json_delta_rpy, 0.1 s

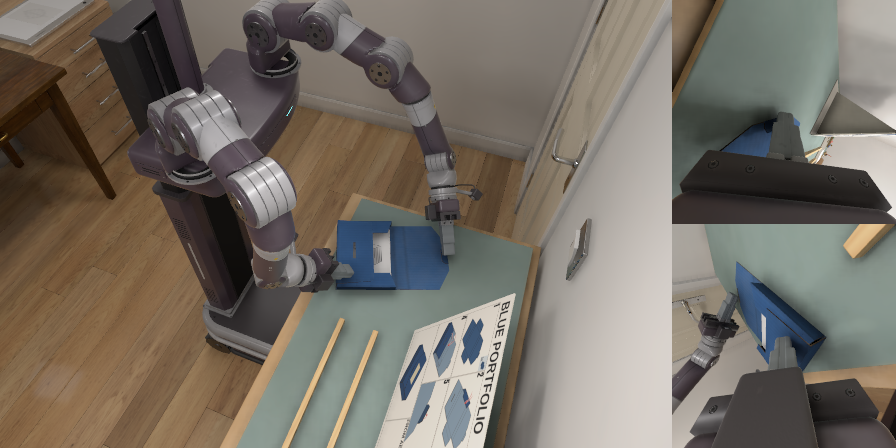R 395 -181 54, 51 61 -61, -40 -47 -79, 0. L 602 -21 33, 37 -70 -61, 28 -54 79, 0. Base. Camera 624 -752 1012, -25 57 -79, 93 38 -2

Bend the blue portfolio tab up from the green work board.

{"left": {"position": {"x": 4.5, "y": 1.7, "z": -0.9}}}
